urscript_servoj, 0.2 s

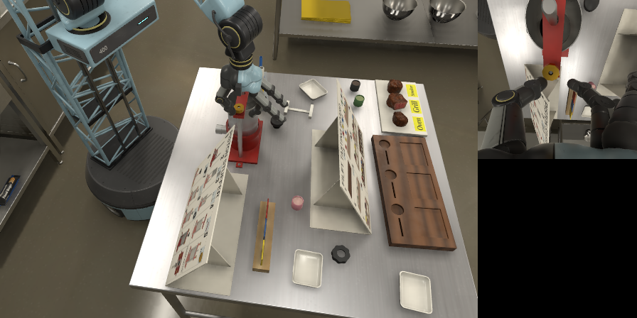R joints 5 33 3 101 -2 46 -26, 731 -33 277, 0 0 -100, 91 42 0, 38, tips 0 -32 176, 30 124 157, 0 30 178, -30 121 160. Torso joints 567. Base. Camera 1127 -638 1024, -33 48 -81, 84 54 -2
servoj([0.0928, 0.5781, 0.0554, 1.7553, -0.0364, 0.8111, -0.4545])
rq_move(192)
set_thumb([0.000, -0.032, 0.176])
set_index([0.030, 0.124, 0.157])
set_middle([0.000, 0.030, 0.178])
set_ring([-0.030, 0.121, 0.160])
set_torso([0.567])
set_base([0.000, 0.000, 0.0000])

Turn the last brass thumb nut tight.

servoj([0.0885, 0.5796, 0.0534, 1.7538, -0.0384, 0.8089, -0.4494])
rq_move(193)
set_thumb([0.000, -0.031, 0.176])
set_middle([0.000, 0.029, 0.178])
set_ring([-0.030, 0.126, 0.156])
set_base([0.000, 0.000, 0.0001])
